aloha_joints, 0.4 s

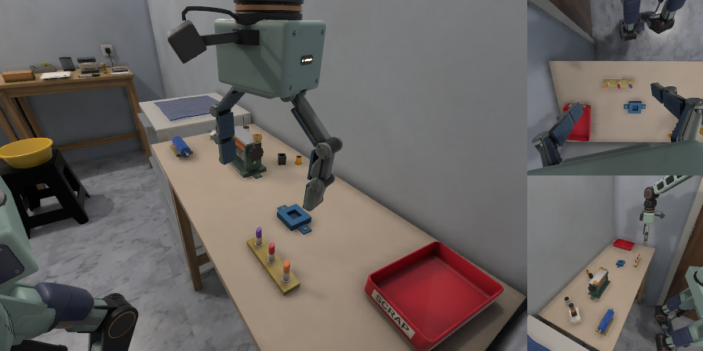R joints 49 15 6 107 -2 58 -41, 353 -302 204, 0 0 -100, 0 100 0, 138. Torso joints 368. Base. Camera 148 -488 388, 62 57 -54, 68 -73 1
[0.848, 0.268, 0.113, 1.865, -0.037, 1.010, -0.719, 1.00, 0.368, 0.000, 0.000, 0.000]

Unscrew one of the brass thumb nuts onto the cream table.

[0.849, 0.266, 0.113, 1.867, -0.035, 1.009, -0.721, 1.00, 0.368, 0.005, -0.044, 0.078]
